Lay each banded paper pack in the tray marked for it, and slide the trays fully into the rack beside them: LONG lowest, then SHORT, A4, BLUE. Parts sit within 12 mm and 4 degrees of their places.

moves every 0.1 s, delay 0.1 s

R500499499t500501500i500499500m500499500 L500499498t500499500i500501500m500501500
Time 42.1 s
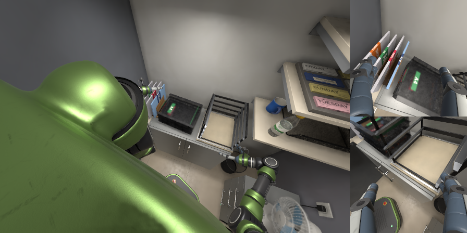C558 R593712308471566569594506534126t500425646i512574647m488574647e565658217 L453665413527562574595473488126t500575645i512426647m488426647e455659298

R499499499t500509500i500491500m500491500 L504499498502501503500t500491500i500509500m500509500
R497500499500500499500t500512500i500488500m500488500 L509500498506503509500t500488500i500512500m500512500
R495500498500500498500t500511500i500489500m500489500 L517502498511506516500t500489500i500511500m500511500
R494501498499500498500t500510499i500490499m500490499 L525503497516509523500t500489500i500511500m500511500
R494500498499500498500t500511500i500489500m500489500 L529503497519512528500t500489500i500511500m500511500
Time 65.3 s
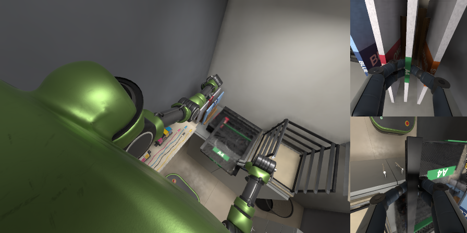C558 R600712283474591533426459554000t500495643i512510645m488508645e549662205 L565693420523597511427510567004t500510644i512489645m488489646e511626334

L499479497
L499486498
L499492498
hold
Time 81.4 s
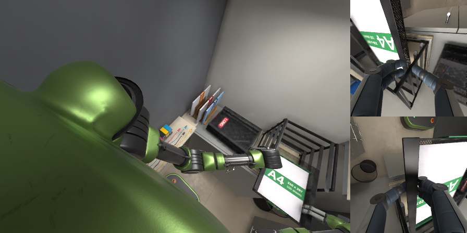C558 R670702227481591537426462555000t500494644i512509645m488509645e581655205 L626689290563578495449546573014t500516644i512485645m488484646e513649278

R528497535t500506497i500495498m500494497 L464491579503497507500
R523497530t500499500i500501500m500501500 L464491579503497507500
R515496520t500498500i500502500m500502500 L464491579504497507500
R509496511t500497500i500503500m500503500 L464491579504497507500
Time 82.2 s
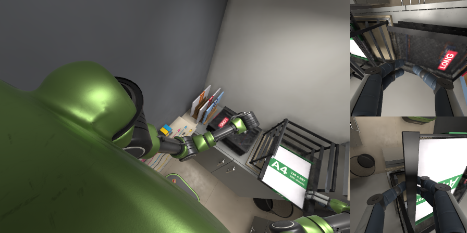C558 R682701240481591538426462555010t500488644i512515645m488515646e594647210 L605684339551586504439533572017t500517645i512483646m488484646e508650293

Rt500495501m500504500 L464491579504497507500
L464492578504497507500
L464491579504497507500
L464491579504497507500
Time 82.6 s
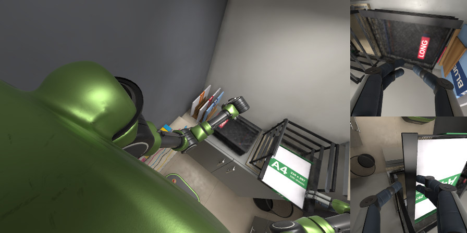C558 R682700239481591538426462555029t500476645i512522646m488523647e594647210 L594682364544589509434525571017t500517645i512483646m488484646e509647303

L464491579504497507500
L464491578503497507500
L465491577503497507500
L466491573503497507500
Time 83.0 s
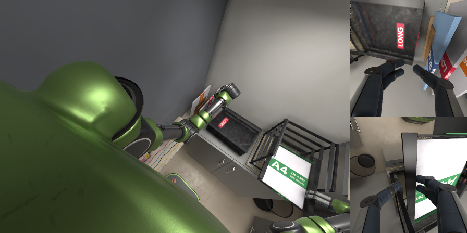C558 R682700239481591538426462555030t500476646i512522646m488523647e594647209 L584680388537592513431518570017t500517645i512483646m488484646e510642314

L471493562503497506500
L477494548503498504500
L485496530
hold
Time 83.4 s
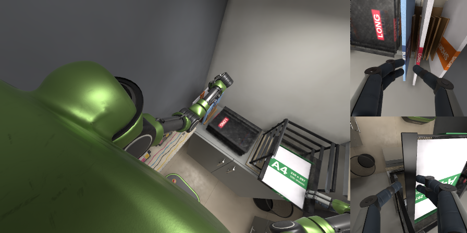C558 R682700239481591538426462555030t500476646i512522646m488523647e594647209 L575678409530594517428511568017t500517645i512483646m488484646e511634325

hold
hold
R499499499
hold
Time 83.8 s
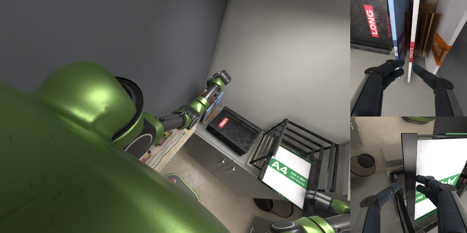C558 R682700239481591538426462555030t500476646i512522646m488523647e594647209 L573677413529594518427510568017t500517645i512483646m488484646e511632327

hold
hold
R498498500 L498500500
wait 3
R499486497
R498475492
R487474480500500498500
